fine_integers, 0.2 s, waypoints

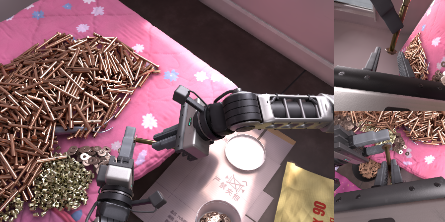R 520 -111 233, 57 41 -71, 59 -81 0, 10. L 572 -74 228, 57 -82 0, 3 2 -100, 40. Camera 238 197 972, 37 -42 -83, -72 -69 3
52020,-11087,23320,-25753,-8385,-10533,963,57220,-7447,22838,-5495,18646,-18504,3994

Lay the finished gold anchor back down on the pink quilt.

52027,-11087,23383,-25743,-8378,-10545,45,57064,-7207,22837,-5507,18644,-18507,3994
